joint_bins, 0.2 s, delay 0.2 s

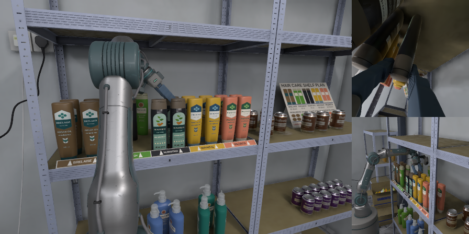R joints 9 16 73 -43 85 82, 550 -254 1211, 0 -68 -73, 100 1 -1, 39. Torso joints 44. Base. Camera -294 -22 1333, 93 -28 -22, -29 -96 1

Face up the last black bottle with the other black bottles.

128 128 128 128 128 128 152 128 128 128 128
